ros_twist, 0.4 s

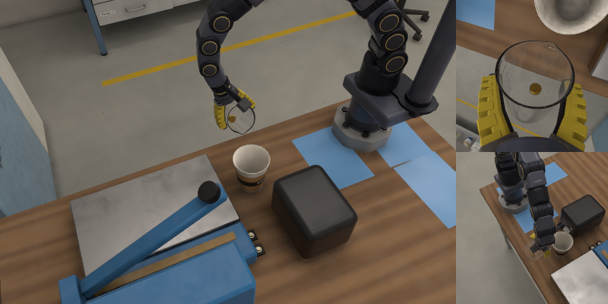R 367 -62 918, -33 8 -94, 94 11 -32, 62. Camera 641 561 1597, -24 -59 -77, -92 40 -2

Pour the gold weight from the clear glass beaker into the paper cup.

twist: {linear: {x: 0.012, y: 0.025, z: 0.001}, angular: {x: -0.71, y: 0.02, z: 0.12}}
gripper: {position: 0.043}
